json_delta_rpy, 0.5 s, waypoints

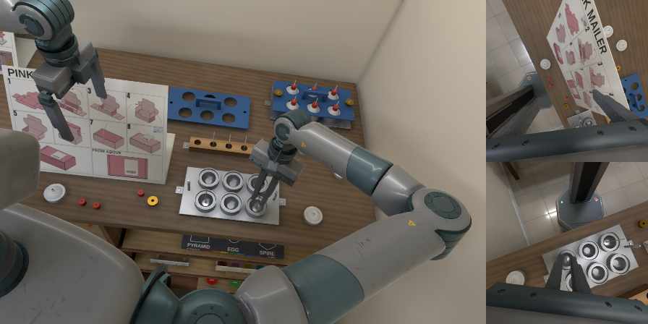R 492 -242 87, -25 7 -97, 26 97 0, 18. L 435 200 290, -1 0 -100, 100 0 -1, 128. Base. Camera 25 -244 950, 54 8 -84, 32 -94 12

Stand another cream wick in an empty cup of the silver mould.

{"right": {"position": {"x": 8.8, "y": 10.4, "z": 46.0}, "rotation": {"roll": 0.0, "pitch": 0.0, "yaw": -1.5}}, "left": {"position": {"x": -0.1, "y": 0.0, "z": 0.0}}}
